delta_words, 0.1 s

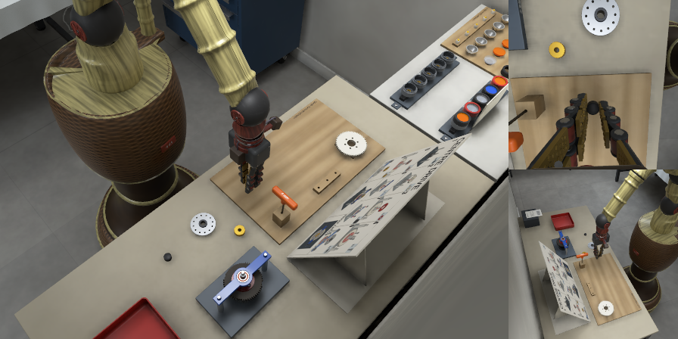R -2 957 618, -1 100 0, -69 0 72, 17. Base. Camera 1039, 1 83 56, 100 -1 0

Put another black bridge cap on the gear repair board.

R down 26 tipaway 0 close 17
